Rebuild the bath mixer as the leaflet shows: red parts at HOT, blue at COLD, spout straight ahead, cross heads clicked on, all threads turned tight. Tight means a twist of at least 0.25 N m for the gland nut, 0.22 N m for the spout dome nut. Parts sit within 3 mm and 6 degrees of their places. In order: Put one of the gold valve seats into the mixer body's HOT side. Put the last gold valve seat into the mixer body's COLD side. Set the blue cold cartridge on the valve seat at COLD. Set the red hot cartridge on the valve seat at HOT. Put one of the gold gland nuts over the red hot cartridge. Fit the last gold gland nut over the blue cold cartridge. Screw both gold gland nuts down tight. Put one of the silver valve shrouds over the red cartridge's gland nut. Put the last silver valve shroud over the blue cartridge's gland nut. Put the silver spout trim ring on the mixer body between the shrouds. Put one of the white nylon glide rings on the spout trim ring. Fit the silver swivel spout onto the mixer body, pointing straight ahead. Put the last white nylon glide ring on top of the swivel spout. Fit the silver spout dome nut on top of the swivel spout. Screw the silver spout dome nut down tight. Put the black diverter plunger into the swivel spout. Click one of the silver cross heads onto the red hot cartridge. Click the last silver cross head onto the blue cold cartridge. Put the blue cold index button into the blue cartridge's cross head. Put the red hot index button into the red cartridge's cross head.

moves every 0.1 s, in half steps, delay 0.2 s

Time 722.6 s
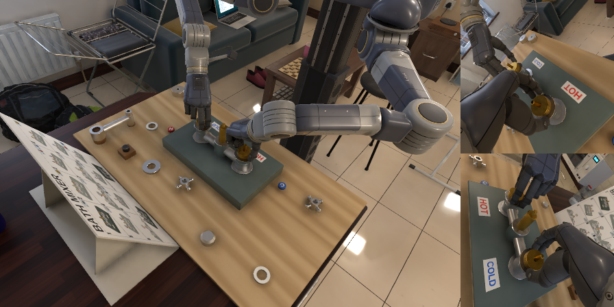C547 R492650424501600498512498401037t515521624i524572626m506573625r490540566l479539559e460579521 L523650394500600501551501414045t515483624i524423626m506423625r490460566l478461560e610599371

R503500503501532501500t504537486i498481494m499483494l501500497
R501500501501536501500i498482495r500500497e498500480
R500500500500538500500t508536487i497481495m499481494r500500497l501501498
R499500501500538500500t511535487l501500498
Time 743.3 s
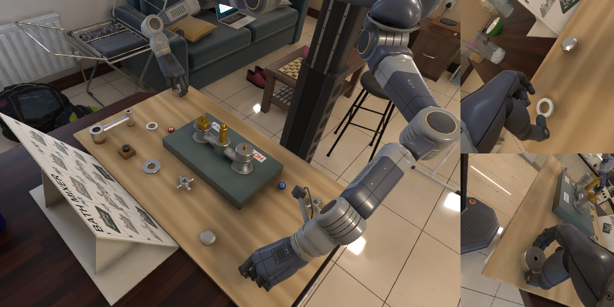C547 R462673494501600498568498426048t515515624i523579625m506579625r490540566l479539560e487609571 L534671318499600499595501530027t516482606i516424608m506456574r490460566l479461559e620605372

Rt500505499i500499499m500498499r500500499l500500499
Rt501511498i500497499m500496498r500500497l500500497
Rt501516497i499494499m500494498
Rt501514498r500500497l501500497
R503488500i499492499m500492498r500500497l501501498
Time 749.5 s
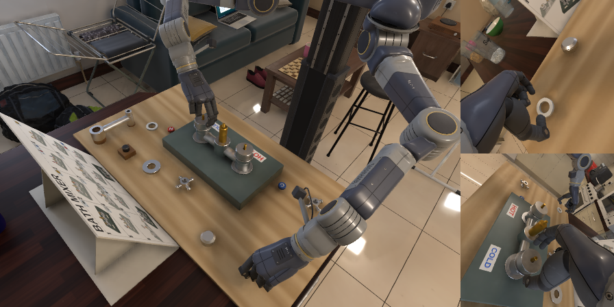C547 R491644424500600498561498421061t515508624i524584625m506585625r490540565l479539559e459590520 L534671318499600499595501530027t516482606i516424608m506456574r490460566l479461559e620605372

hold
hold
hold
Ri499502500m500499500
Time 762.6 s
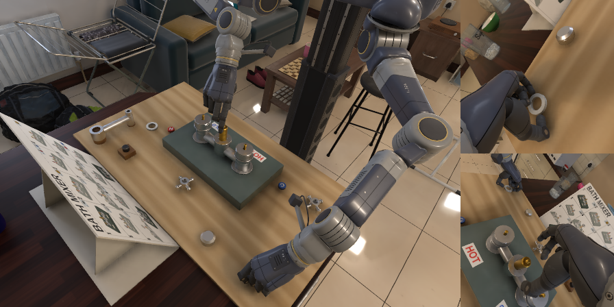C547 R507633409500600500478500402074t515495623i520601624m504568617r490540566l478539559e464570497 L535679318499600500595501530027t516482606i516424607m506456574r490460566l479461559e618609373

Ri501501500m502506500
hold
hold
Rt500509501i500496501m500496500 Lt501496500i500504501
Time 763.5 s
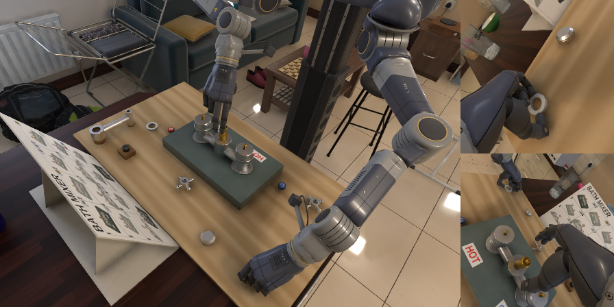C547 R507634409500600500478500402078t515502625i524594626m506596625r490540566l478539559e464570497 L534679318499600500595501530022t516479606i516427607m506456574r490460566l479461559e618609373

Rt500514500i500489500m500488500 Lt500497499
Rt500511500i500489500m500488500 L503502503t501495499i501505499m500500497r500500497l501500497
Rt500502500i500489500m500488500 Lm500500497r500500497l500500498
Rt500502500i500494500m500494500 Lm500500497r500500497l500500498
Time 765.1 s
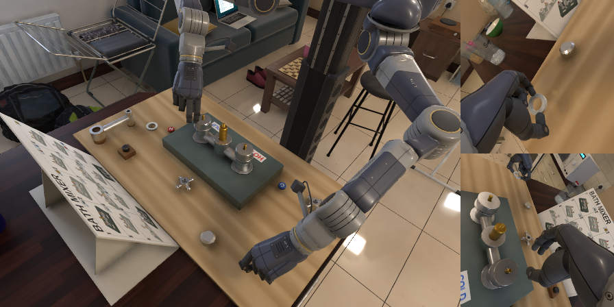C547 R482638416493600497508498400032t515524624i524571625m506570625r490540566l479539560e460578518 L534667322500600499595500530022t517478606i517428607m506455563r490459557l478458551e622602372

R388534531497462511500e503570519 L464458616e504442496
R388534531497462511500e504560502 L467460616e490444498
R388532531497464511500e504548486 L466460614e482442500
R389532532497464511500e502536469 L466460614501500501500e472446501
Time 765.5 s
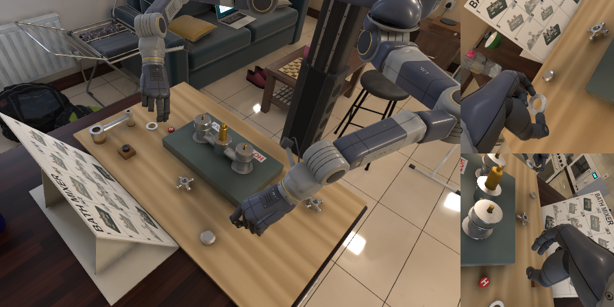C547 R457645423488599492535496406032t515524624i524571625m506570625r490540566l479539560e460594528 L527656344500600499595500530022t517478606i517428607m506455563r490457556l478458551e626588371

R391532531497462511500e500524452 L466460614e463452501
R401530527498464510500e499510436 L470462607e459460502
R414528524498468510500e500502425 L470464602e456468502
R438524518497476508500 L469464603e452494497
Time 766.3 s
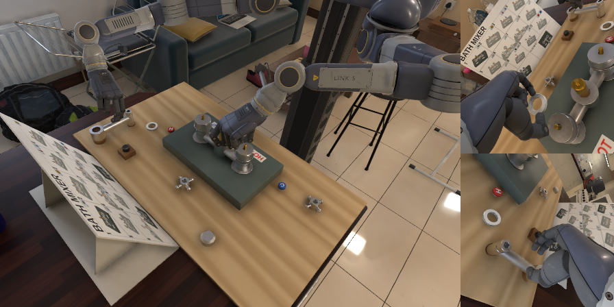C547 R418659433484597480573499432032t515524624i524571625m506570625r490540566l479539560e461603510 L512639392499600499595501530022t517478606i517428607m506455563r490457556l478458551e610572372

L488502546e460498506
R503498500 L496508520
hold
hold
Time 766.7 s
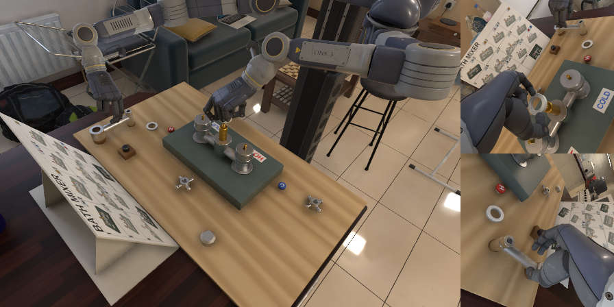C547 R417660434483597481574499432032t515524624i524571625m506570625r490540566l479539560e461603509 L507636409499600499595501530022t517478606i517428607m506455563r490457556l478458551e598569374

hold
hold
hold
L503500500
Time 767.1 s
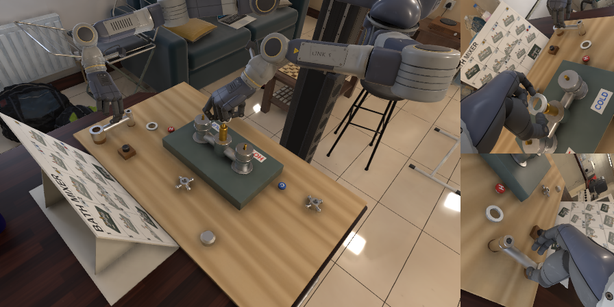C547 R417660434483597481574500432032t515524624i524571625m506570625r490540566l479539560e461603509 L507636409499600499595501530022t517478606i517428607m506455563r490457556l478458551e597569374

R506498500 L504500499
L504500499
hold
hold
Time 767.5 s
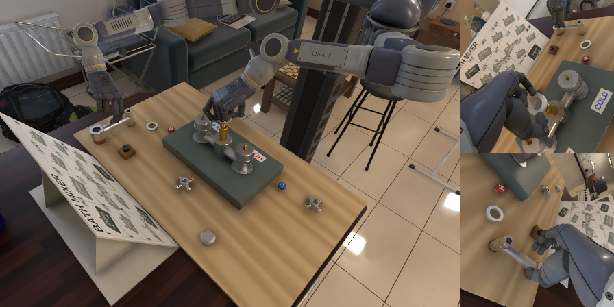C547 R417660434483597481574500432032t515524624i524571625m506570625r490540566l479539560e461603509 L507636409499600499595501530022t517478606i517428607m506455563r490457556l478458551e598569374

L503504497
L503510495501500501500
L503516497
L503518500
L503522500
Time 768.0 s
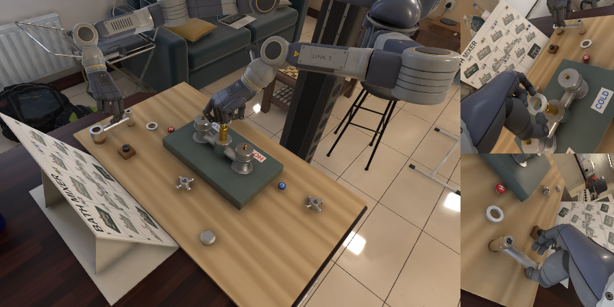C547 R417660434483597481574500432032t515524624i524571625m506570625r490540566l479539560e461603509 L507638409499600500595501530022t517478606i517428607m506455563r490457556l478458551e598571373

L503524500
L503524500
L503520503
L503510503
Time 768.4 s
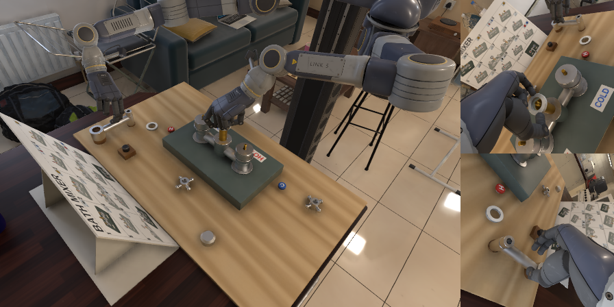C547 R417660434483597481574500432032t515524624i524571625m506570625r490540566l479539560e461603509 L507643408499600500595501530022t517478606i517428607m506455563r490457556l478458551e598574373

hold
hold
Lt500498500i500503500
Lt500500499i500501500
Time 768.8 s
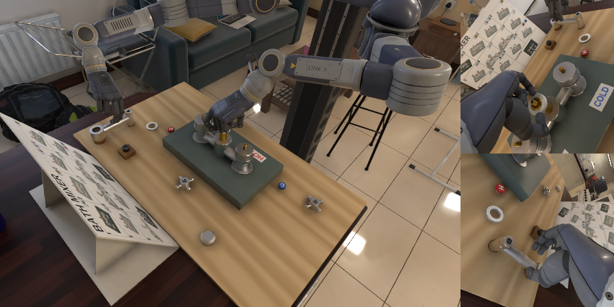C547 R417660434483597481574500432032t515524624i524571625m506570625r490540566l479539560e461603509 L507645409499600500595501530022t517478606i517428607m506455563r490457556l478458551e597576373

Lt500502500i500499500
Lt500503500i500497500
Lt499504500i500496499
Lt499503500
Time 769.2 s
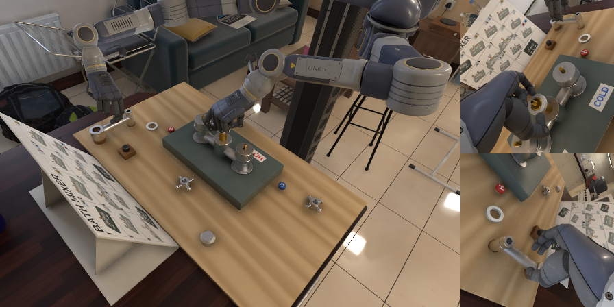C547 R417660434483597481574500432032t515524624i524571625m506570625r490540566l479539560e461603509 L507645409499600500595501530023t517480606i517427608m506455563r490457556l478458551e597576373

L503500500m500501505r500501502l500501501
Li499499500m500500506r500502506l501502505
R503508500 L503492500m500500506r500501504l500502504
R504528502 L503480500t500501500m500500506r500503504l501501506e504484502
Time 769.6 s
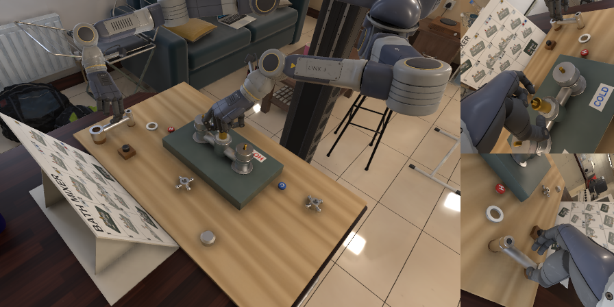C547 R417660434483597481574500432032t515524624i524571625m506570625r490540566l479539560e461603509 L507645409499600500595501530028t516483606i517424607m506456565r490458557l478459551e597576373

R505540503 L503472500m500501505r500502504e505476503
R503536503 L503468500m500501504l501500504
R503520500499498501500 L503474500l500500502
R504508502 L503488500m500500501r500500502
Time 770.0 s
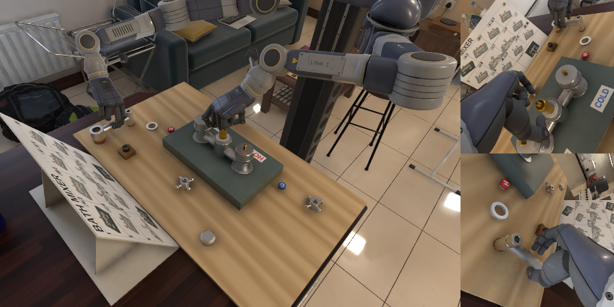C547 R417667434483597481574500432032t515524624i524571625m506570625r490540566l479539560e462606508 L507641409499600500595501530029t516483607i516423607m506456573r490461563l479461558e598573373

R504500502 Lr500499501
Lr500499501
Lr500499501
Rt500504500i500496500m500496500
hold
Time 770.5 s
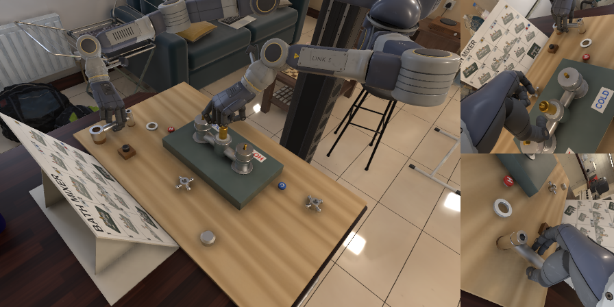C547 R417669434483596480574500433032t515524624i524571625m506570625r490540566l479539560e462608507 L507639409499600500595501530029t516483607i516423607m506457574r490460565l479461559e598571373

Rt500504500i500495500m500495500
Rt500504500i500495500m500495500
Ri500495500m500495500
Rt500503500i500497500m500501500
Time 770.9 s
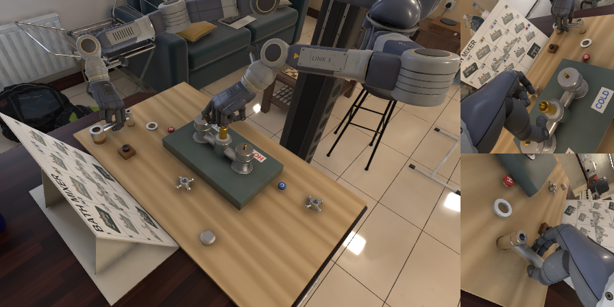C547 R417669434483596480574500433023t515528624i524566625m506566625r490540566l479539560e462607507 L507639409499600500595501530029t516483607i516423607m506457574r490460566l479461559e598571373

Rt501512496i499494498m500494497r500500498l500500499
Rt502526490i498488495m500488494r500500497l500500497
Rt504535484i497482493m499482492l501500497
Rr500500497
R504488502i498481493m499482492r500500497l501501498 L509498492500502500500
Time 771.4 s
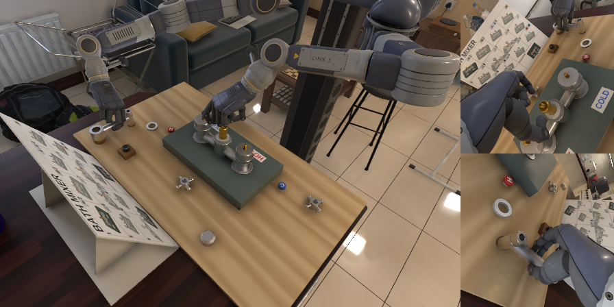C547 R417669434483596480574500433018t515531624i524564625m506564625r490540565l478539558e462607507 L507639408499600500595501530029t516483607i516423607m506457574r490460566l479461559e598571373

R504474502l501500498 L517496474
R503456500r500500497l500500498 L529496452500504500500
R506446500i496482493l500500498 L543496432500506500500e577502493
R526442499t504534484r500500497l500500498 L553494412500508500500e588512496
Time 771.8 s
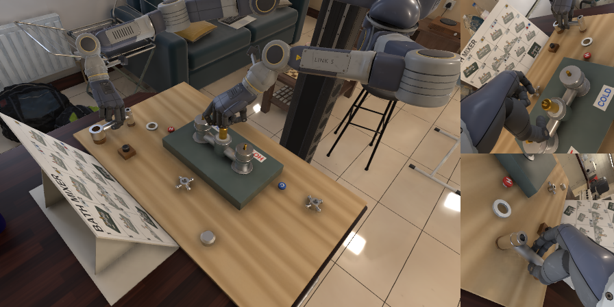C547 R417667434483596480574500433017t515531624i525563625m507563625r490540561l479540555e462607508 L509639406499600500596501529029t516483607i516423607m506457574r490460566l479461559e601571373

R560440495 L558494403500510500500e592540498
R591448491r500501498l500501498e495488563 L559494401500510500500e588546502
R610456487e498490558 L559494398500508500500e575534508
R618460488e502492547 L559494398500510500500
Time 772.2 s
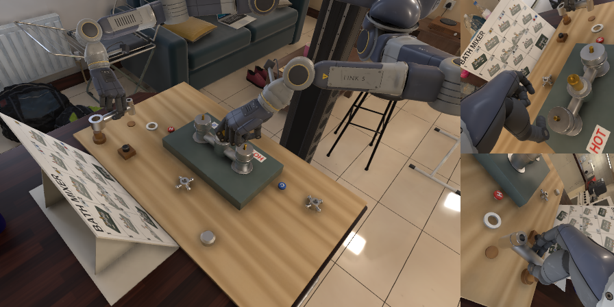C547 R423655433482596480574500433017t516531624i523563625m507563625r491540558l479540553e461603515 L518638388499600500597501524029t516483607i516423607m506457574r490460566l479461559e620575372

R620464487r499501499l500501499e501490531 L558494400499510499500
R620464487e500486521 L558494400497510500500
R620464487e499484511 L556494398497510500500
R620462487r500502499e497476500 L556494398499510499500
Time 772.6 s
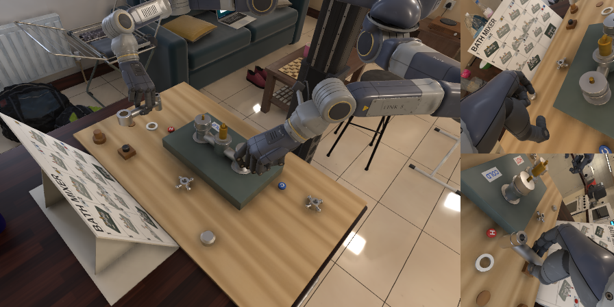C547 R447647430482596480574500433017t516531624i523563625m507563625r490541557l478541551e461600527 L531636365500600500599500517029t516483607i516423607m506457574r490460566l479461559e635582374

R620464487e496474493 L558494400499510499500
R618464488e495472483 L556494407500508500500
R618464488e495464470 L550494415500508500500
R618464488e495458461 L540496431497508500500
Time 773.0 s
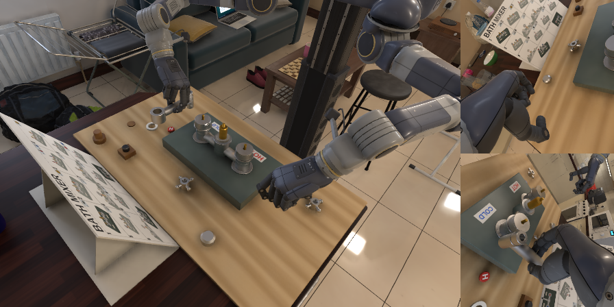C547 R473640426482596480574500433017t516531624i523563625m507563625r490543556l478542551e460595528 L543635342500600500600500510029t516483607i516423607m506457574r490460566l479461559e639589375

R618464488e497456449 L528496451
R613466488e499458445 L516496473499502499500
R604470490499500499500e505456439 L506498492
R583482493e506466449
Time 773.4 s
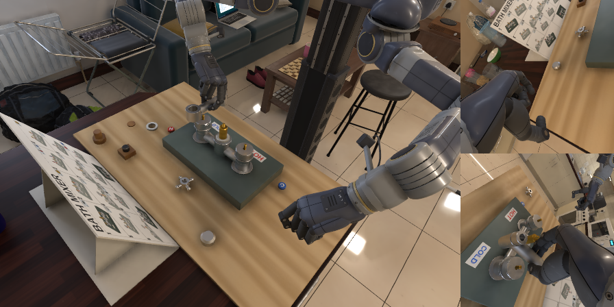C547 R499632422482596480574500433017t516531624i523563625m507563625r490543556l478542551e459586520 L552635326499600500600501505029t516483607i516423607m506457574r490460566l479461559e637591374

R551498497e503484468
R525508501
hold
hold
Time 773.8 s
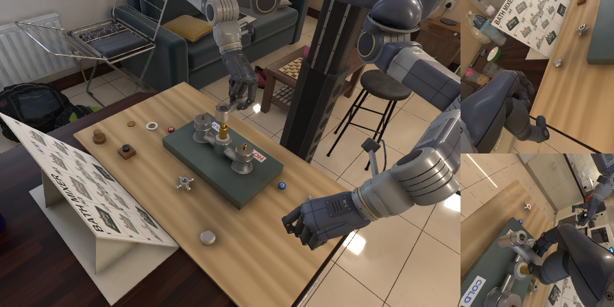C547 R517629420482596480574500433017t516531624i523563625m507563625r490543556l478542551e460578510 L552635324500600500600500504029t516483607i516423607m506457574r490460566l479461559e636591374

hold
hold
hold
hold
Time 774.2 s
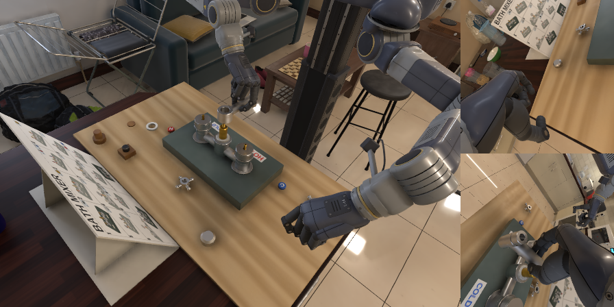C547 R518630420483596480574499433017t516531624i523563625m507563625r490543556l478542551e460579509 L552635325500600500600500505029t516483607i516423607m506457574r490460566l479461559e636591374

R498498504 L501496504
L500496506
hold
L500498503
hold
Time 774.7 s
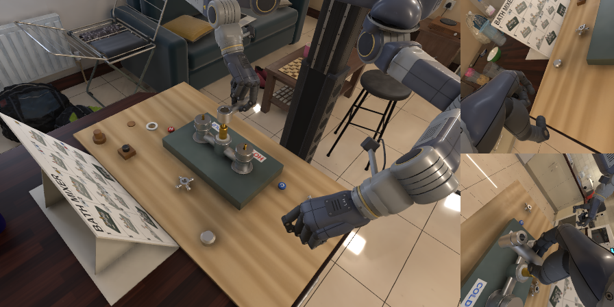C547 R517630420483596480574499433017t516531624i523563625m507563625r490543556l478542551e460579509 L552634325500600500600500505029t516483607i516423607m506457574r490460566l479461559e636591374

hold
R501502501503496503500
R501508501505494506500
R501512501
R500514503501498501500
R500518503
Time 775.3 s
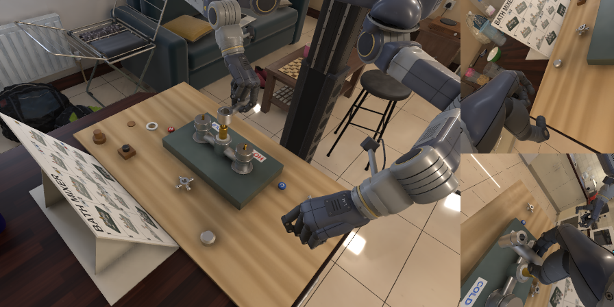C547 R517631420481596481576502435017t516531624i523563625m507563625r490543556l478542551e460579508 L552634325500600500600500505029t516483607i516423607m506457574r490460566l479461559e636591374

R500520503
R501520504
R503518503t502534484i498483494m499484493
Re500502497
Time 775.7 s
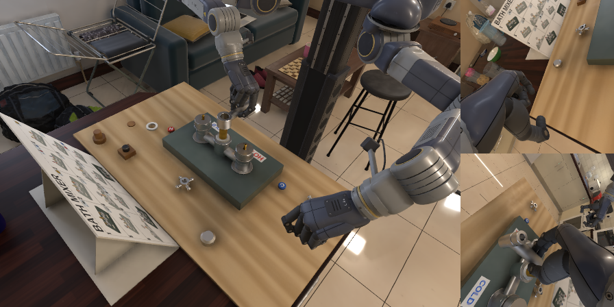C547 R517635420481596482576503435017t516531624i523563625m507563625r490543556l478542551e460581507 L552635325500600500600500505029t516483607i516423607m506457574r490460566l479461559e636591374

hold
R500498503
hold
hold
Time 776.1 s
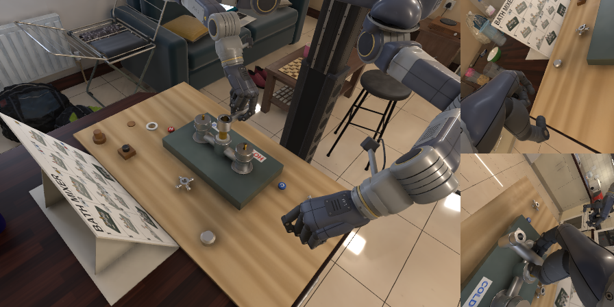C547 R517638420480596482576503435017t516531624i523564625m507563625r490543556l478542551e460581507 L552634325500600500600500505029t516483607i516423607m506457574r490460566l479461559e636591374

hold
R500512503
R501524501
R503530503
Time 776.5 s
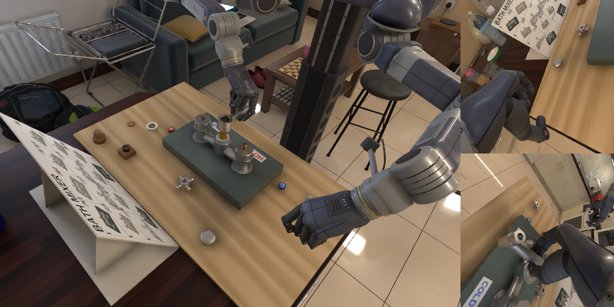C547 R517638420480596482576503435017t516531624i523564625m507563625r490543556l478542551e460582507 L552634325500600500600500505029t516483607i516423607m506457574r490460566l479461559e636591374

R503530503e500514494
R503524503e499510499
R503516503e500508497
hold
